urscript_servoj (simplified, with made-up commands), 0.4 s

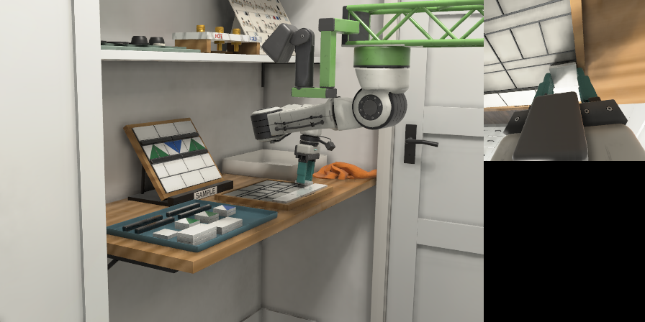R joints 0 78 85 80 -72 -97 -83, 743 -348 43, 8 9 -99, 7 -99 -8, 48. Torso joints 395. Base. Camera -282 1457 438, 58 -80 -16, -81 -58 1
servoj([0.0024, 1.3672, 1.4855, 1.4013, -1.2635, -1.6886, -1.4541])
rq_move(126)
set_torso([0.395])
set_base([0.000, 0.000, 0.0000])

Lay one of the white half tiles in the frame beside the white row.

servoj([0.0052, 1.3504, 1.4781, 1.3892, -1.2683, -1.6782, -1.4444])
rq_move(153)
set_base([0.000, 0.000, 0.0002])
